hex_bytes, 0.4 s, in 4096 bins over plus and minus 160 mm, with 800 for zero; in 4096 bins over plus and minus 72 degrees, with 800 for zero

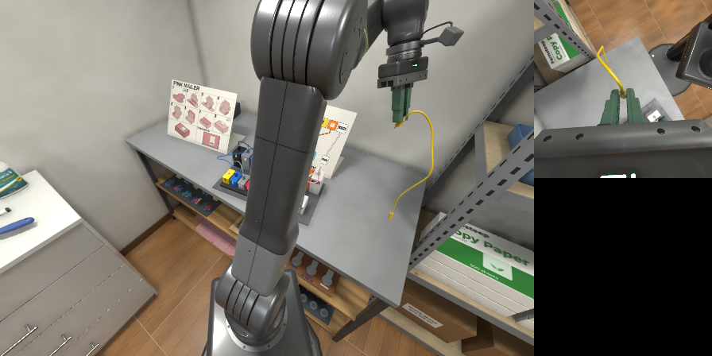R 322 246 464, 17 91 -37, -86 -4 -50, 10. Base. Head -7 44. Camera 672, 0 70 71, 100 0 0

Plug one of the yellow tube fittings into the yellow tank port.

79EA068667D180F8FEFFF800800800800800
